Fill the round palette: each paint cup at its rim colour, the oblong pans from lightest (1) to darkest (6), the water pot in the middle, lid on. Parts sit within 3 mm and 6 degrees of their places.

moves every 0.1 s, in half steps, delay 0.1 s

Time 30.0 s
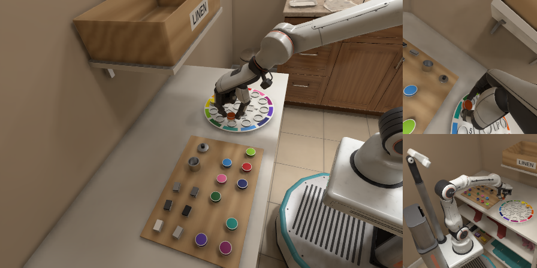C546 R512637407500600498407500536013t521543676i522591678m509564589r486560580l469559573e636543361

R510498612503516501500
R510502612503516501500
R511502609502516499500
R510504607504516498500
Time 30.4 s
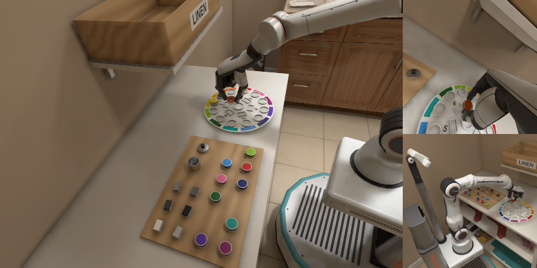C546 R514637430499600498412501547013t521543676i522591678m509564589r485560580l469559573e628543366

R511506609504516500500
R510508598503516501500
R509510583503516501500
R507514566504514500500
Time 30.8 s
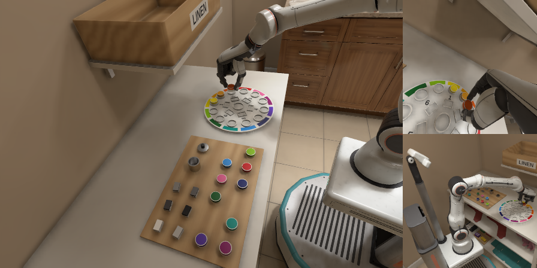C546 R516639452499600498418501557013t521543676i522591678m509564589r485560580l469559573e621545373

R505518549504510500500
R502522530503506501500
R502524517
R502516508
